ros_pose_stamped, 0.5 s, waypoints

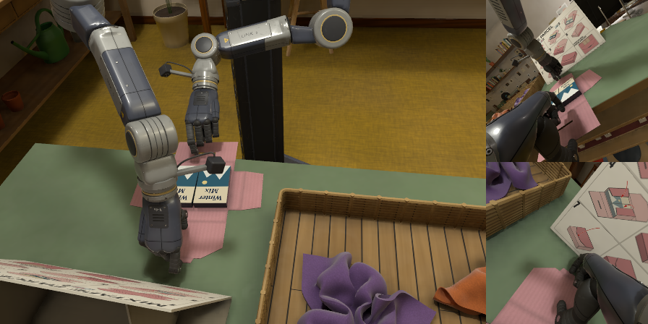R 616 -279 13, -30 8 -95, 92 -24 -31, 37, tips 15 12 111, 15 84 113, 6 43 74, -10 40 66, -22 40 59. L 344 -223 9, 30 -8 -95, -92 24 -31, 37, tips 15 -11 112, 15 -82 113, 6 -44 74, -10 -40 66, -21 -39 60. Base. Camera 1084 -184 661, -71 6 -70, 16 98 -8
right_pose: {position: {x: 0.6160, y: -0.2791, z: 0.0133}, orientation: {x: -0.782, y: -0.603, z: 0.094, w: 0.123}}
right_gripper: {position: 0.0366}
right_thumb: {thumb_x: 0.0152, thumb_y: 0.0120, thumb_z: 0.1114}
right_index: {index_x: 0.0150, index_y: 0.0838, index_z: 0.1129}
right_middle: {middle_x: 0.0061, middle_y: 0.0433, middle_z: 0.0742}
right_ring: {ring_x: -0.0099, ring_y: 0.0404, ring_z: 0.0658}
right_little: {little_x: -0.0216, little_y: 0.0395, little_z: 0.0594}
left_pose: {position: {x: 0.3444, y: -0.2228, z: 0.0091}, orientation: {x: -0.605, y: 0.781, z: -0.123, w: 0.095}}
left_gripper: {position: 0.0367}
left_thumb: {thumb_x: 0.0150, thumb_y: -0.0111, thumb_z: 0.1116}
left_index: {index_x: 0.0155, index_y: -0.0820, index_z: 0.1126}
left_middle: {middle_x: 0.0060, middle_y: -0.0436, middle_z: 0.0742}
left_ring: {ring_x: -0.0096, ring_y: -0.0399, ring_z: 0.0658}
left_little: {little_x: -0.0213, little_y: -0.0392, little_z: 0.0599}
base: {forward: 0.0000, left: 0.0000, turn_left: 0.000}

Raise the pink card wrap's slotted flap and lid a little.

right_pose: {position: {x: 0.6105, y: -0.2780, z: 0.0160}, orientation: {x: -0.782, y: -0.603, z: 0.096, w: 0.126}}
right_gripper: {position: 0.0345}
right_thumb: {thumb_x: 0.0148, thumb_y: 0.0115, thumb_z: 0.1121}
right_index: {index_x: 0.0153, index_y: 0.0801, index_z: 0.1132}
right_middle: {middle_x: 0.0061, middle_y: 0.0441, middle_z: 0.0737}
right_ring: {ring_x: -0.0099, ring_y: 0.0401, ring_z: 0.0659}
right_little: {little_x: -0.0214, little_y: 0.0395, little_z: 0.0595}
left_pose: {position: {x: 0.3464, y: -0.2228, z: 0.0109}, orientation: {x: -0.605, y: 0.781, z: -0.124, w: 0.095}}
left_gripper: {position: 0.0358}
left_thumb: {thumb_x: 0.0149, thumb_y: -0.0123, thumb_z: 0.1110}
left_index: {index_x: 0.0154, index_y: -0.0821, index_z: 0.1125}
left_middle: {middle_x: 0.0060, middle_y: -0.0436, middle_z: 0.0741}
left_ring: {ring_x: -0.0097, ring_y: -0.0399, ring_z: 0.0662}
left_little: {little_x: -0.0211, little_y: -0.0390, little_z: 0.0603}
